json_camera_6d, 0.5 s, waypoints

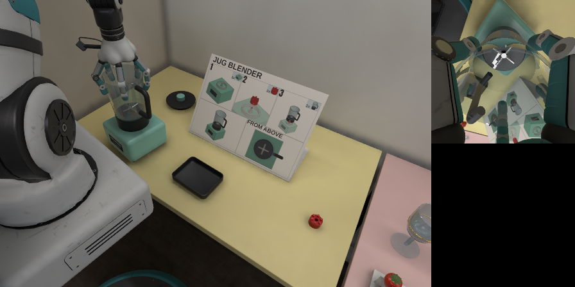R -277 -180 837, -3 71 70, 84 -36 40, 110, tips 0 -62 147, 61 -20 147, 37 53 147, -38 50 147, -57 -20 147. Base. Camera 718, 3 -71 -70
{"arm": {"position": [-0.277, -0.180, 0.837], "rotation": [-0.538, -0.604, 0.588, 0.842, -0.358, 0.403], "gripper": 0.110, "thumb": [0.000, -0.062, 0.147], "index": [0.061, -0.020, 0.147], "middle": [0.037, 0.053, 0.147], "ring": [-0.038, 0.050, 0.147], "little": [-0.057, -0.020, 0.147]}, "base": [0.000, 0.000, 0.000]}

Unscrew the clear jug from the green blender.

{"arm": {"position": [-0.274, -0.181, 0.834], "rotation": [-0.987, -0.135, 0.092, 0.160, -0.689, 0.707], "gripper": 0.095, "thumb": [0.000, -0.037, 0.143], "index": [0.023, -0.006, 0.139], "middle": [0.013, 0.019, 0.139], "ring": [-0.013, 0.016, 0.137], "little": [-0.020, -0.005, 0.137]}, "base": [0.000, 0.000, 0.000]}
